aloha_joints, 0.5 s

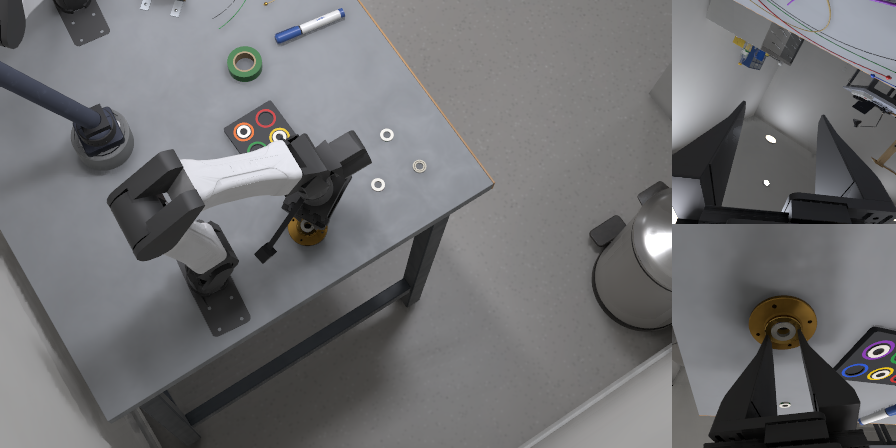R joints 3 -15 139 46 84 -32, 251 -295 23, 16 11 -98, -57 82 0, 28. L joints -48 -58 167 10 27 -8, 280 324 109, 93 -29 -22, 22 93 -30, 75. Camera 34 -789 1574, 16 29 -95, 89 -45 1
[-0.841, -1.016, 2.908, 0.183, 0.479, -0.146, 1.00, 0.052, -0.267, 2.434, 0.807, 1.464, -0.550, 0.38]

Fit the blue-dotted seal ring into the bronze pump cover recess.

[-0.841, -1.016, 2.908, 0.183, 0.479, -0.146, 1.00, 0.048, -0.283, 2.223, 1.030, 1.464, -0.552, 1.00]
